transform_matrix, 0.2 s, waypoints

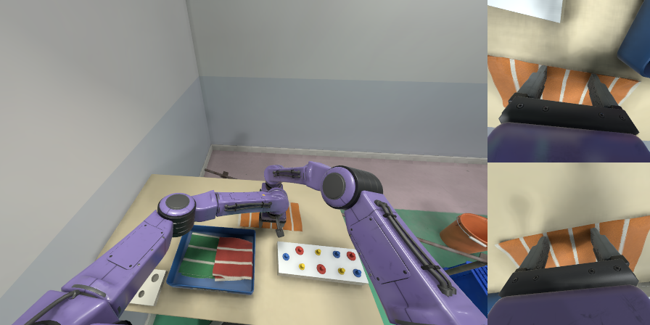R 591 -102 822, 1 0 -100, -4 -100 0, 80. L 473 -99 820, 4 0 -100, 3 100 0, 80. Base. Head 3 44. Camera 132 4 1536, 72 4 -70, 5 -100 0
right matrix: 0.999 -0.040 0.006 0.591 -0.040 -0.999 0.002 -0.102 0.006 -0.002 -1.000 0.822; gripper: 0.080
left matrix: -0.999 0.032 0.036 0.473 0.032 0.999 -0.002 -0.099 -0.036 -0.001 -0.999 0.820; gripper: 0.080
base: 0.000 0.000 0.000
head: 0.053 0.769

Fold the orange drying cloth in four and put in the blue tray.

right matrix: 0.999 -0.040 0.006 0.591 -0.040 -0.999 0.002 -0.102 0.006 -0.002 -1.000 0.817
left matrix: -0.999 0.032 0.035 0.472 0.032 0.999 -0.002 -0.099 -0.036 -0.001 -0.999 0.816
base: 0.000 0.000 -0.001
